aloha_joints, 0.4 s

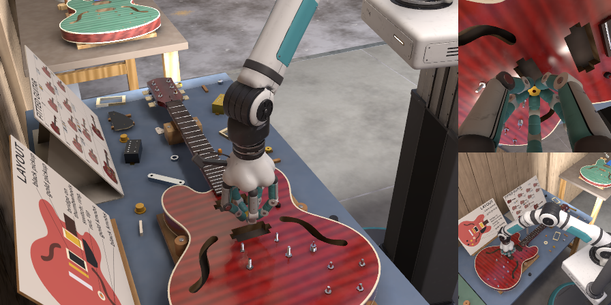R joints -38 59 79 0 42 -158, 553 382 111, 0 -1 -100, -96 -28 0, 14, tips 0 -15 145, 14 -5 145, 9 12 146, -9 11 146, -15 -5 146. Torso joints 884. Base. Camera 691 1168 802, -11 -82 -56, -99 15 -3
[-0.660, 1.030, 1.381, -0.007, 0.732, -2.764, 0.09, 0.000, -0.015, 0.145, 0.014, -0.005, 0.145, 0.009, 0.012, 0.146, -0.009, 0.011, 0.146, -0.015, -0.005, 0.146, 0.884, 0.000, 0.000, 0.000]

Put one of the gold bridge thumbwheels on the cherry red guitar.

[-0.704, 1.177, 1.106, -0.003, 0.854, -2.866, 0.00, 0.000, -0.010, 0.143, 0.009, -0.003, 0.142, 0.005, 0.006, 0.142, -0.004, 0.005, 0.141, -0.010, -0.004, 0.143, 0.884, 0.000, 0.000, 0.000]
